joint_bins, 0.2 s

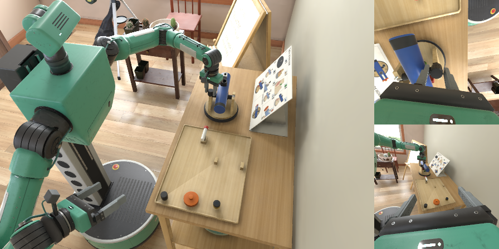R joints -12 52 54 130 -54 81 -52, 369 -372 407, 45 84 -30, 87 -34 35, 110. L joints 55 64 -56 108 77 -95 105, 536 389 143, 0 -1 -100, -92 40 -1, 38. Torso joints 639. Base. Camera 690 -663 1100, -18 63 -75, 97 23 -4

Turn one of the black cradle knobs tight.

128 128 128 128 128 128 128 255 128 128 128 128 128 128 129 82 128 128 128 128
